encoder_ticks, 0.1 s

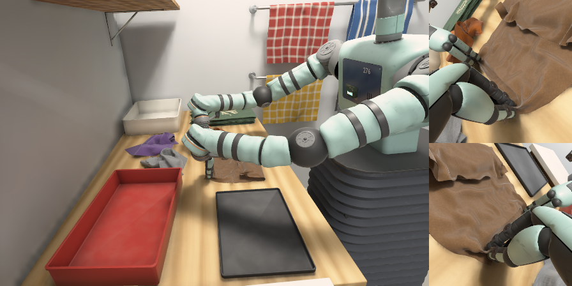R joints 58 30 -25 59 114 -108 -46, 572 -161 800, 2 0 -100, -19 98 0, 0, tips 11 36 104, 19 42 106, 3 36 104. L joints 71 14 -41 45 108 -88 -45, 579 -12 797, 1 0 -100, 15 99 0, 0, tips 13 -32 105, 19 -41 105, 4 -40 105. Torso joints 211. Base. Camera 585 715 1258, -4 -90 -43, -100 6 -5
2703,2389,1760,2717,3351,823,1522,0,11,36,104,19,42,106,3,36,104,2854,2205,1584,2556,3275,1050,1541,0,13,-32,105,19,-41,105,4,-40,105,211,0,0,2048

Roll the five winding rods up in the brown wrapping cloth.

2697,2397,1758,2744,3352,823,1538,0,16,62,90,15,22,95,4,30,100,2850,2215,1583,2585,3272,1050,1556,0,17,-62,90,15,-24,96,4,-31,100,211,0,0,2048
